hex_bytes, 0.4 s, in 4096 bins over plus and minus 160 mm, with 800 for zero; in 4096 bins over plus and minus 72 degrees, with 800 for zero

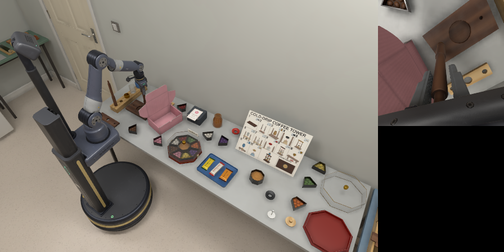R -393 1232 1511, 1 100 0, -57 1 82, 29. Base. Camera 1476, -3 73 68, 100 4 0

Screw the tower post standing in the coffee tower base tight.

8088027FB7FF802818FFF800800800
